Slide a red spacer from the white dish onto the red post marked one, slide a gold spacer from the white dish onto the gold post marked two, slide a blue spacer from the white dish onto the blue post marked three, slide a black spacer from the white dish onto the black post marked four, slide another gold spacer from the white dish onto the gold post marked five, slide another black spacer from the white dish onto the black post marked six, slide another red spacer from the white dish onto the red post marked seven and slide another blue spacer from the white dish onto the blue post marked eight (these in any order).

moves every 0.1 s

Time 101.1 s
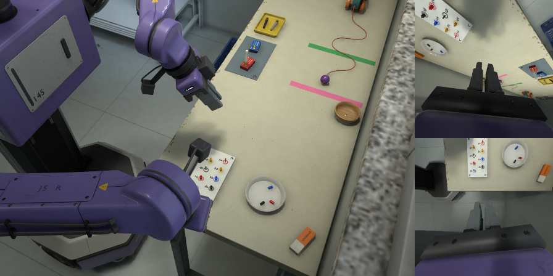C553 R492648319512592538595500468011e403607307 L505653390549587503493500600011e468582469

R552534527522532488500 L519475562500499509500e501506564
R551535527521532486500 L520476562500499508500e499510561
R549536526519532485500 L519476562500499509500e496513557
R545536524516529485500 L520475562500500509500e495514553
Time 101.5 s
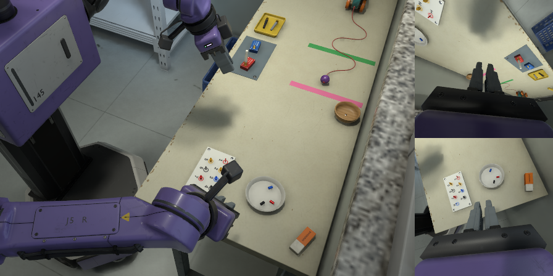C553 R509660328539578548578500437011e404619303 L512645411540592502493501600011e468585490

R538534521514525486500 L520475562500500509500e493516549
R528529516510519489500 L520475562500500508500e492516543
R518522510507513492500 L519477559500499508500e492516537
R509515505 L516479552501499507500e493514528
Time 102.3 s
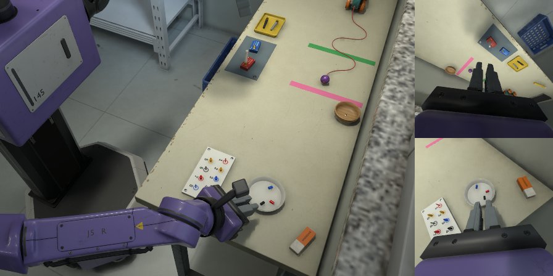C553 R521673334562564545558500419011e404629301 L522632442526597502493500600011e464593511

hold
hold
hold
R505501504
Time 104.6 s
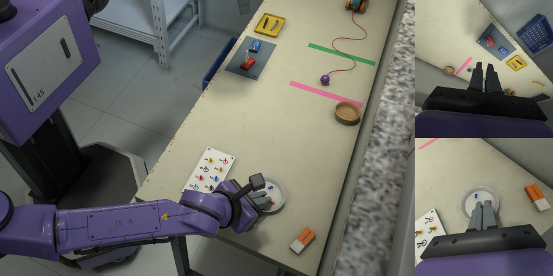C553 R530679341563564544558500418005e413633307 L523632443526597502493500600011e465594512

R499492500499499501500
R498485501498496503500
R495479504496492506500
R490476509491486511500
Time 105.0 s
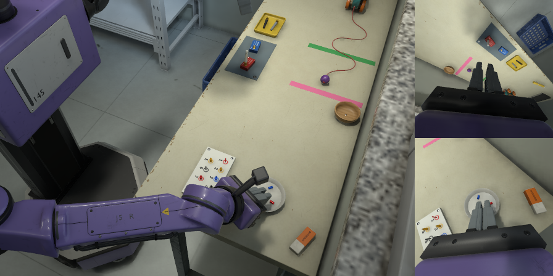C553 R529674341558568546562500422005e413630308 L523632443526597502493500600011e465594512

R486477513485479515500
R482482516480473518500 L500500500
R478488518476470519500
R476494519473468518500
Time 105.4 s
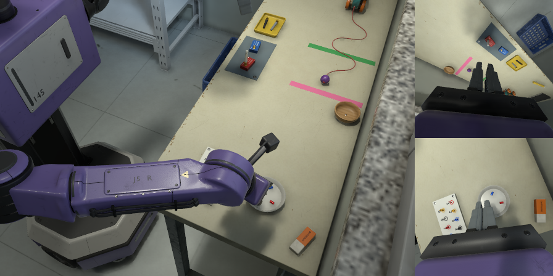C553 R523669347529586542583499444005e422622318 L523632443526597502493500600011e465594512

R474498518470467516500
R474501517468467514500
R473502517467467511500
R473503516467467508500
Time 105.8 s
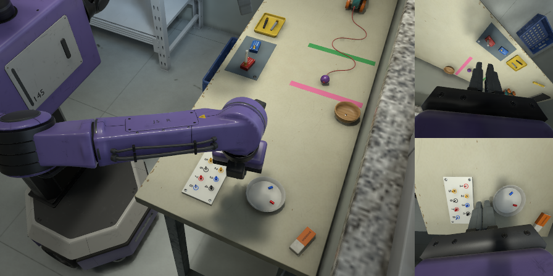C553 R515669353505599514598499479005e429614333 L523632443526597502493500600011e465594512

R473504515466467505500
R473505514466467501500
R473505513466466498500e487463516
R473506513467467495500
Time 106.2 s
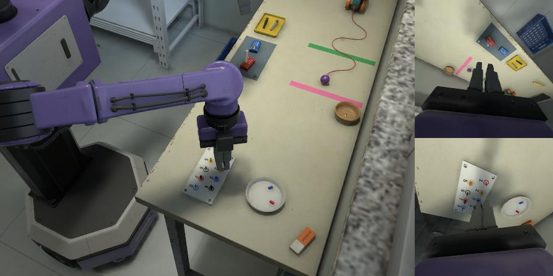C553 R506671358505597477598499518005e427604339 L523632443526597502493500600011e465594512

R474507512469468492500
R476509511472470490500
R480510509477474490500
R485510507484481492500
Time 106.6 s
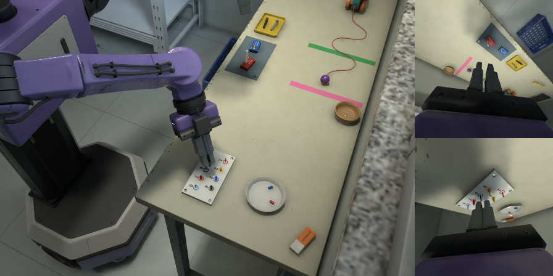C553 R499674361527584453587500549005e421593343 L523632443526597502493500600011e465594512

R491509505490488494500
R495508503495494497500
R498506501
R499503500499499500500
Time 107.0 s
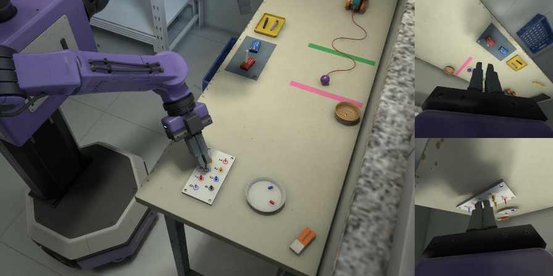C553 R497676362534580450583500556005e420591345 L523632443526597502493500600011e465594512

hold
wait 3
R500501501
R500502501
R500503501
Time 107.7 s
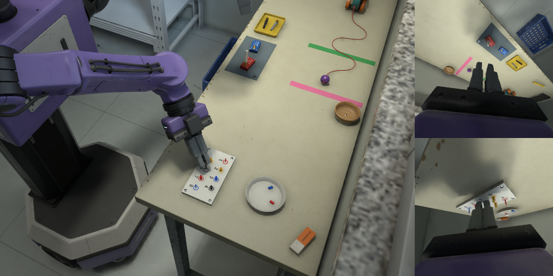C553 R497677362534579450583500556005e420591345 L523632443526597502493500600011e465594512

R500504500
R500505500
R500504500
hold
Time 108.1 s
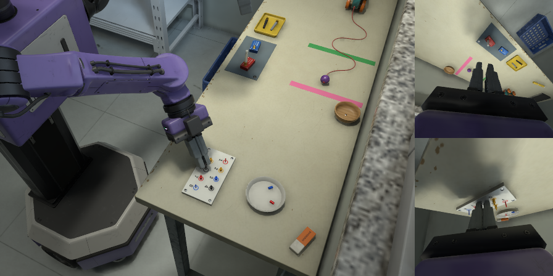C553 R497678362534579450583500556005e421592345 L523632443526597502493500600011e465594512

hold
hold
R500500500500500500514
R500500500500500500506
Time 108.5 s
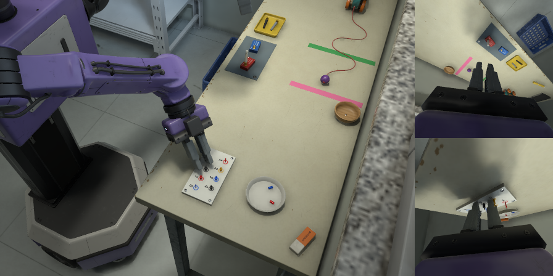C553 R497678362534579450583500556019e421592345 L523632443526597502493500600011e465594512

hold
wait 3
R499498500
R500495500
R500490500501501500500
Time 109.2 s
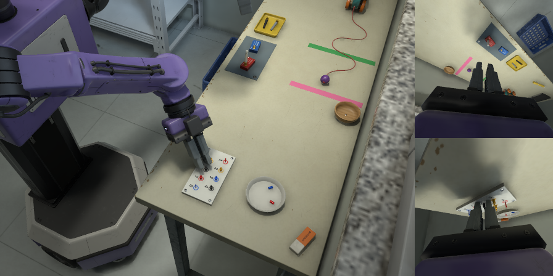C553 R497678362534579450583500556011e421592345 L523632443526597502493500600011e465594512

R501485500502504501500
R503482499505510503500
R507482499509517505500
R511484498514526506500
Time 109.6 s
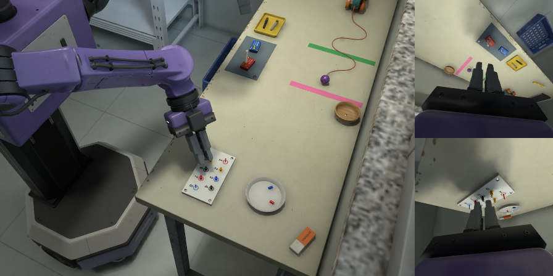C553 R498672362527583451588500548011e421592345 L523632443526597502493500600011e465594512

R514488498518533507500
R515492497522538506500
R516495496524540504500
R517496496525541501500
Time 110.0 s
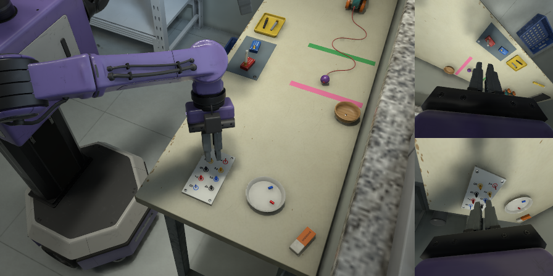C553 R503669361504594465600500509011e426599346 L523632443526597502493500600011e465594512

R517497494524541498500
R517497493524541495500
R517497493523541492500
R518497492522541489500
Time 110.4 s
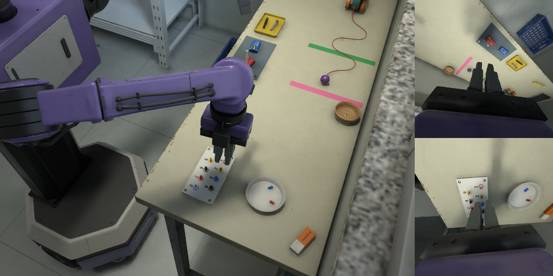C553 R508668359498600493593499462011e429606341 L523632443526597502493500600011e465594512

R517497491521541487500
R517497491520541484500e482502460
R516496490518541482500
R515496491516541480500
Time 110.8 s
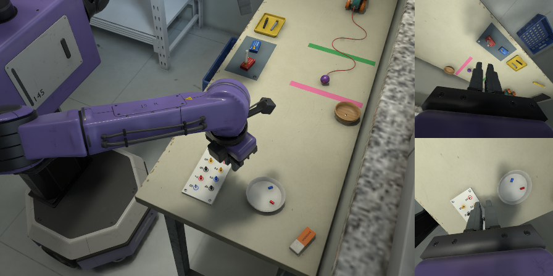C553 R514667356516598512564499423011e424608329 L523632443526597502493500600011e465594512

R514496490513541478500
R513496490510541477500
R512497491508541476500
R512497492505541475500
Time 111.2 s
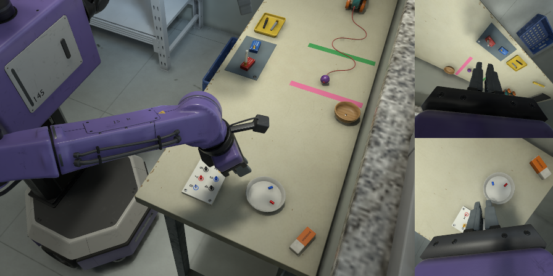C553 R519666352546588509521498402011e415605319 L523632443526597502493500600011e465594512

R511497492502541475500
R510497493499541475500
R509499492496541475500
R509502493493540476500
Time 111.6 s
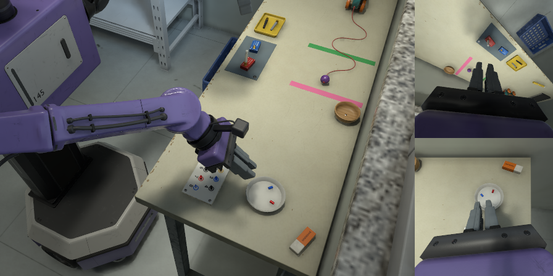C553 R522666350567572481474499403011e415597326 L523632443526597502493500600011e465594512

R509504493491538478500
R508508494491532482500
R506510496492525486500
R503513498494516491500
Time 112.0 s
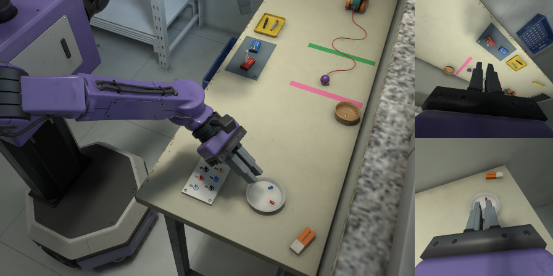C553 R525668348567555450440500420011e423597342 L523632443526597502493500600011e465594512

R501513499496509495500
R501511499
R500508499
R500505500
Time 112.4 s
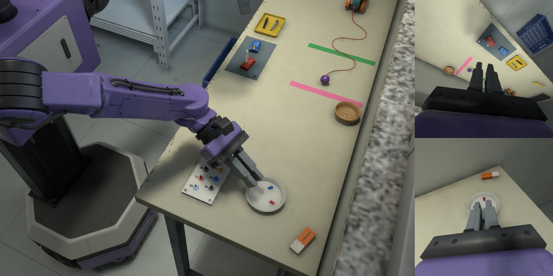C553 R525672347565550443434500425011e427600346 L523632443526597502493500600011e465594512

hold
hold
hold
R505500495
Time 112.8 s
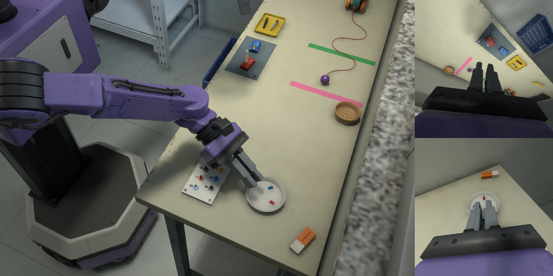C553 R525673347565550443434500425011e427600347 L523632443526597502493500600011e465594512

R511501490500499500500
R517502485500498500500
R519504484500497500500
R519506484500497500500
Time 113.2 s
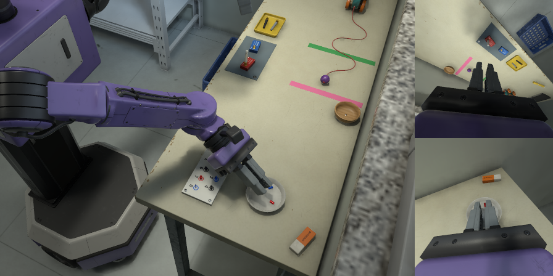C553 R531674343566550444436500423011e428603345 L523632443526597502493500600011e465594512

R517509485
R512511489
R507512493
R504510497
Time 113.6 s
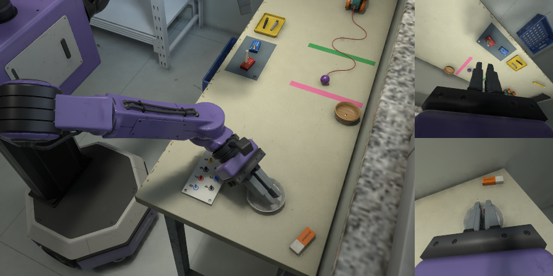C553 R535677339567550445437500423011e430608343 L523632443526597502493500600011e465594512

R502508499
R501505500
hold
hold
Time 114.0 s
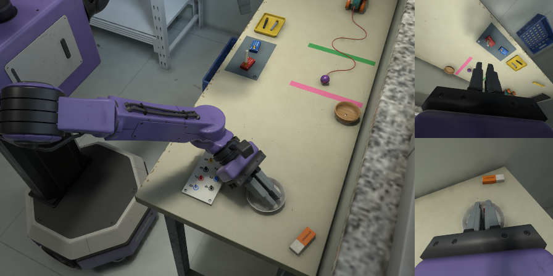C553 R535679339567550445437500423011e431609343 L523632443526597502493500600011e465594512

R499502500500500500495
hold
hold
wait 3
R500497500501500501505
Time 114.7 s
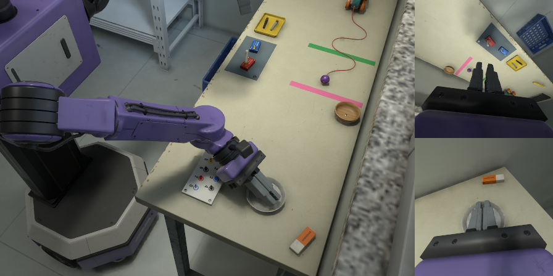C553 R535679339567549445437500423006e431609343 L523632443526597502493500600011e465594512

R499492500501499501500
R499485501502496503500
R497479503504491505500
R495476507506483510500
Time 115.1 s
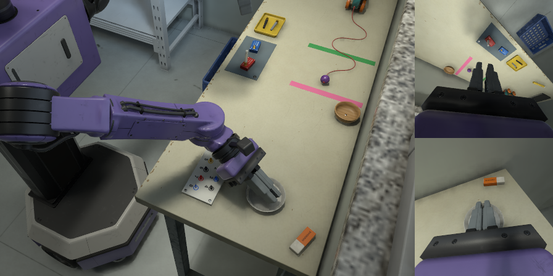C553 R535675340568552449440500420005e428606341 L523632443526597502493500600011e465594512

R493477509508475515500
R491481513509468520500
R490486515509463523500
R489492517508460525500
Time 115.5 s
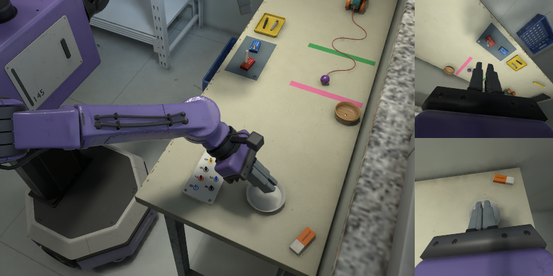C553 R532669343567570476468498405005e421603329 L523632443526597502493500600011e465594512

R489497518505459525500
R488500519502459526500
R487502520499459527500
R485503521496459527500
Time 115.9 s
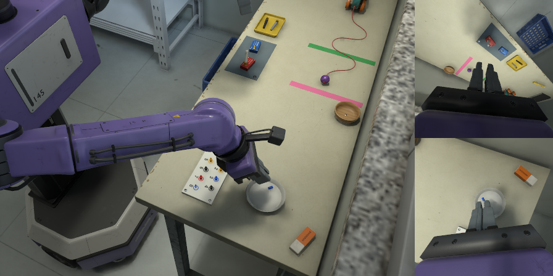C553 R528668349547588505513498401005e422609325 L523632443526597502493500600011e465594512

R484503522493459526500
R483503522490458524500
R483503521487459523500
R482503520484459521500
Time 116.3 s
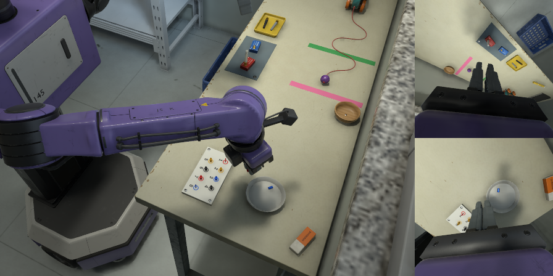C553 R523669356516598511557500418005e431614339 L523632443526597502493500600011e465594512

R481502520481460519500
R481502519478460517500
R480502518476460514500
R480504516475460511500
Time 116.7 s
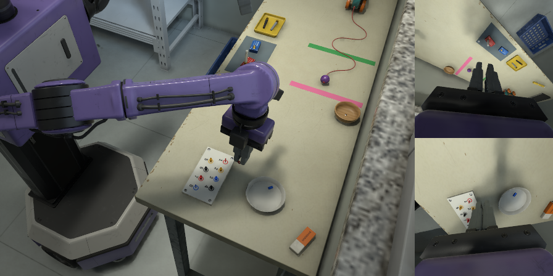C553 R517670362495599490588500453005e436619357 L523632443526597502493500600011e465594512

R480506514474460509500
R482509512476464506500
R485510510479469503500
R489510508485477501500
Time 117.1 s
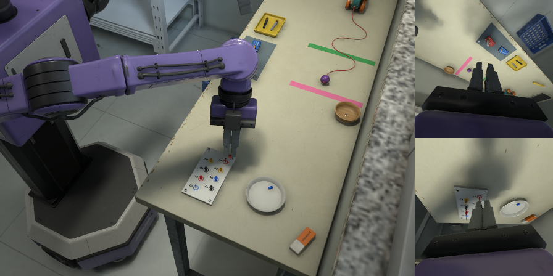C553 R511673367498592461600500494005e434611360 L523632443526597502493500600011e465594512

R492509505490485500500
R496507503495492500500
R498505501
hold
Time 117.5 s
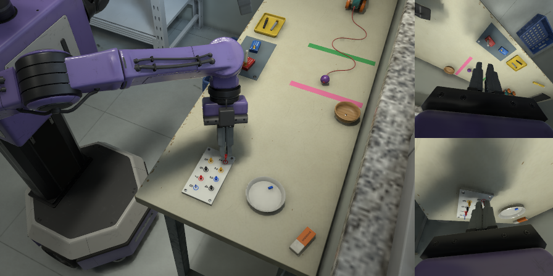C553 R509675368503588453600500507005e433608360 L523632443526597502493500600011e465594512

hold
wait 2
R500502500
R500504500
R500506500
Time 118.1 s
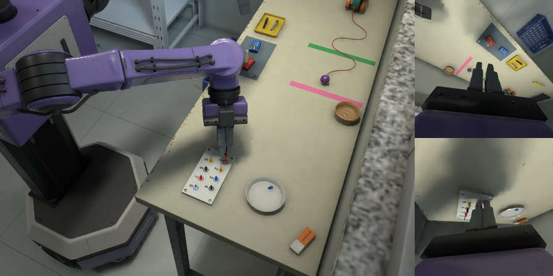C553 R509676368503588453600500507005e433608360 L523632443526597502493500600011e465594512

R500506500
R500507500
R500507500
R500505500
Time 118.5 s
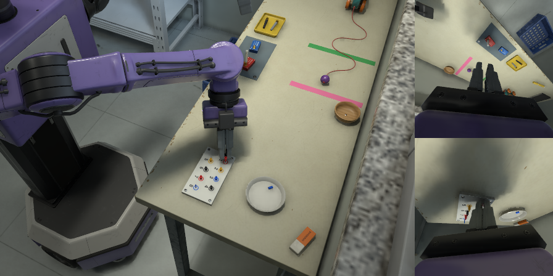C553 R509678368503588453600500507005e433609360 L523632443526597502493500600011e465594512

hold
hold
hold
R500500500500500500515
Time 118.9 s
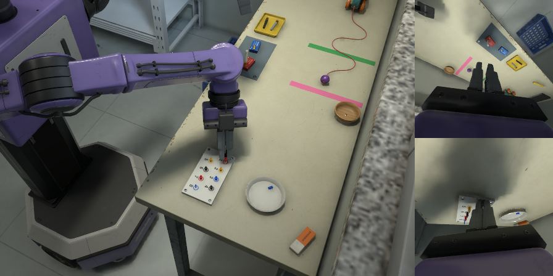C553 R509679368503588453600500507008e434610360 L523632443526597502493500600011e465594512

R500500500500500500506
hold
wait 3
R500498499
R500495499501501500500
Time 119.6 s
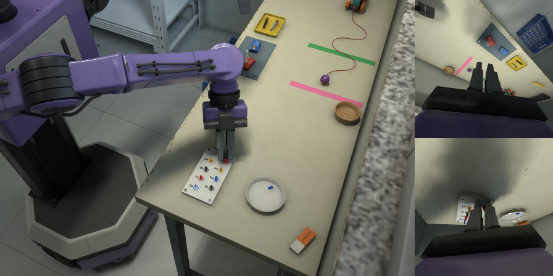C553 R509679368503588453600500507011e434610360 L523632443526597502493500600011e465594512

R501489498504503500500
R503485496508507500500
R506482492516513500500
R509482489524519499500
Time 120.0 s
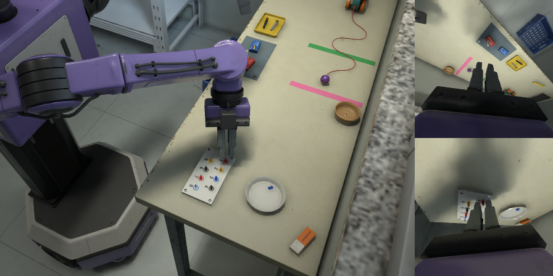C553 R510675367500592460600500501011e433609358 L523632443526597502493500600011e465594512

R511485485531524497500
R513488483535527495500
R514491481536529491500e492506449
R514493480536530488500e485503441
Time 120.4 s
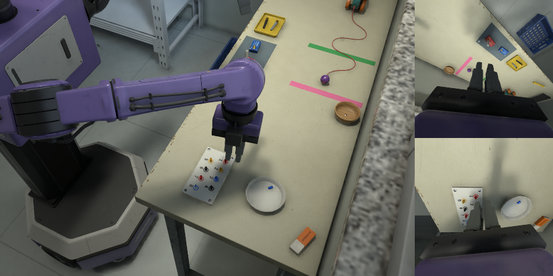C553 R514670362499600497596500471011e433612346 L523632443526597502493500600011e465594512

R514494479535530485500e476505432
R514495479534530482500
R513495478532530478500
R512496478531531476500
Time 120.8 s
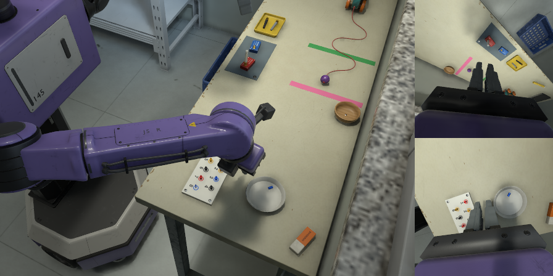C553 R519669355523592530580499440011e423615324 L523632443526597502493500600011e465594512

R511498478528531473500
R510500479526530471500
R508504481522527472500
R506506484518523474500
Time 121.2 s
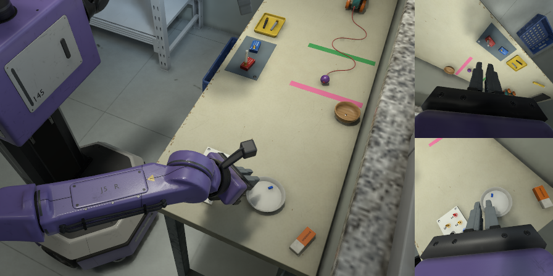C553 R523669347562568539555499416011e408623305 L523632443526597502493500600011e465594512

R504508490512517480500
R502509495508511487500
R500508499504505493500
R500506499
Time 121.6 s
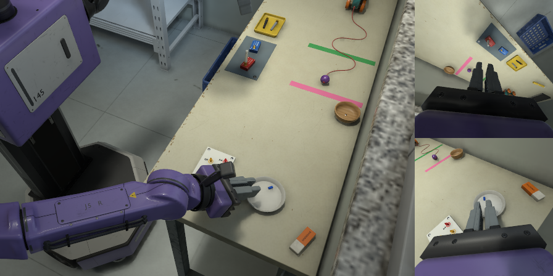C553 R524672344579551535540500408011e402625301 L523632443526597502493500600011e465594512

R499504500
hold
hold
R500500500
hold
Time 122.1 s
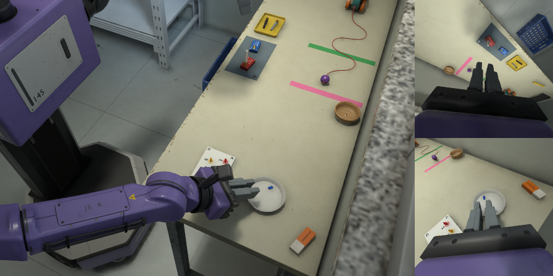C553 R524673344579550535540500408011e402625300 L523632443526597502493500600011e465594512

hold
R507500503
R514501506500501499500
R520502510
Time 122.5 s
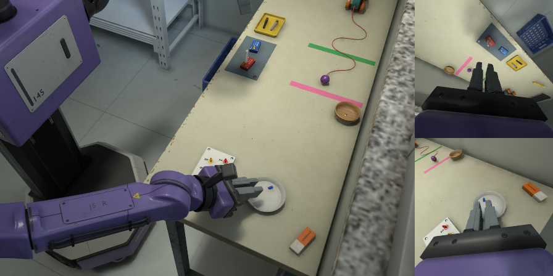C553 R526673345579550534540500408011e404626301 L523632443526597502493500600011e465594512

R523503511500502499500
R523505511500502500500
R521507509
R515510507
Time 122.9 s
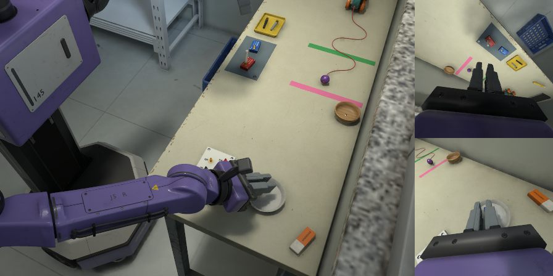C553 R534675349580550533538500408011e411627306 L523632443526597502493500600011e465594512

R510512504
R505511502
R502508500
R500505500
